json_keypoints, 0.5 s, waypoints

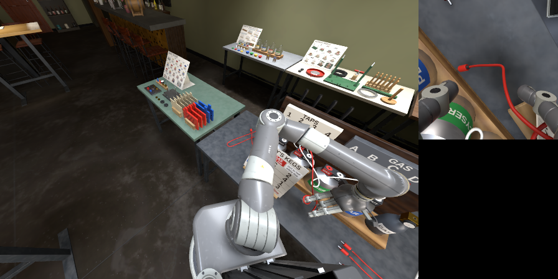R 74 -459 959, -3 -5 -100, 15 99 -5, 76, tips 0 -50 176, 30 124 157, 0 49 178, -30 125 157. Base. Camera 15 141 1669, 62 -12 -77, -19 -98 0
{"arm": {"points": [77.2, -453.4, 1079.3, 66.8, -506.3, 961.9, 80.8, -411.8, 957.0], "thumb": [0.0, -50.4, 175.7], "index": [30.3, 124.2, 157.3], "middle": [0.0, 48.6, 178.1], "ring": [-30.3, 124.6, 156.8]}, "base": [0.0, 0.0, 0.000]}

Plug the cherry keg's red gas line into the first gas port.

{"arm": {"points": [53.7, -423.6, 1062.5, 19.6, -482.3, 952.7, 60.1, -397.9, 936.2], "thumb": [0.0, -50.2, 175.5], "index": [30.3, 124.0, 157.3], "middle": [0.0, 48.5, 178.1], "ring": [-30.3, 124.2, 157.3]}, "base": [-0.1, 0.0, 0.000]}
